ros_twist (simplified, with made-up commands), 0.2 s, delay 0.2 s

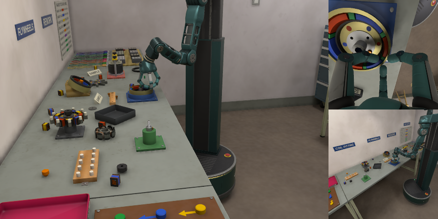R 392 -162 837, 0 10 -99, -4 99 10, 23, tips 0 -20 136, 17 10 136, -17 10 136. Base. Camera 1907 550 1321, -87 -36 -34, -38 93 -2

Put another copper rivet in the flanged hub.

twist: {linear: {x: 0.047, y: -0.081, z: 0.064}, angular: {x: -0.07, y: -0.02, z: 0.23}}
gripper: {position: 0.023}
thumb: {thumb_x: 0.000, thumb_y: 0.000, thumb_z: 0.000}
index: {index_x: 0.000, index_y: 0.000, index_z: 0.000}
middle: {middle_x: 0.000, middle_y: 0.000, middle_z: 0.000}
cmd_vel: {linear: {x: 0.000, y: 0.000}, angular: {z: 0.00}}
